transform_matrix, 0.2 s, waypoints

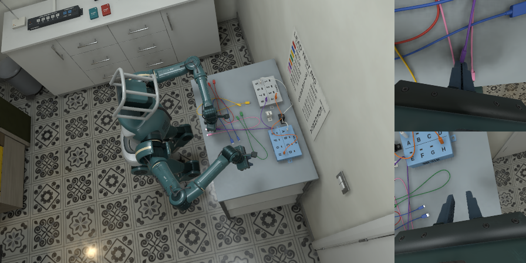R 518 -358 167, 43 1 -90, -1 -100 -1, 25. L 384 -69 23, 0 -1 -100, -34 -94 1, 1. Base. Camera 402 -819 1699, -6 41 -91, 97 -20 -16
right matrix: 0.905 -0.006 0.426 0.518 -0.011 -1.000 0.008 -0.358 0.426 -0.012 -0.905 0.167; gripper: 0.025
left matrix: 0.939 -0.344 -0.002 0.384 -0.344 -0.939 -0.011 -0.069 0.002 0.011 -1.000 0.023; gripper: 0.001
base: 0.000 0.000 0.000

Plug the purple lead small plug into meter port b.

right matrix: 0.905 -0.006 0.426 0.518 -0.011 -1.000 0.008 -0.357 0.426 -0.012 -0.905 0.167
left matrix: 0.936 -0.352 -0.002 0.385 -0.352 -0.936 -0.019 -0.069 0.005 0.019 -1.000 0.044; gripper: 0.000
